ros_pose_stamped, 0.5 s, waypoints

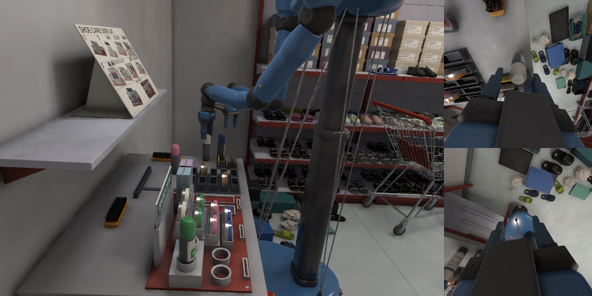R 295 -484 926, 1 0 -100, -79 -62 -1, 59. L 426 -187 960, 0 0 -100, -38 -92 0, 62. Base. Camera 381 1239 1421, -2 -94 -35, -100 0 5
right_pose: {position: {x: 0.2946, y: -0.4842, z: 0.9264}, orientation: {x: -0.899, y: 0.438, z: -0.003, w: 0.004}}
right_gripper: {position: 0.0595}
left_pose: {position: {x: 0.4265, y: -0.1869, z: 0.9600}, orientation: {x: -0.981, y: 0.194, z: -0.002, w: 0.000}}
left_gripper: {position: 0.0621}
base: {forward: 0.0000, left: 0.0000, turn_left: 0.000}

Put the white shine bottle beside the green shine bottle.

right_pose: {position: {x: 0.2945, y: -0.4837, z: 0.9274}, orientation: {x: -0.900, y: 0.437, z: -0.005, w: 0.003}}
left_pose: {position: {x: 0.4267, y: -0.1868, z: 0.9026}, orientation: {x: -0.981, y: 0.193, z: -0.008, w: -0.003}}
left_gripper: {position: 0.0331}
base: {forward: 0.0003, left: 0.0009, turn_left: 0.000}
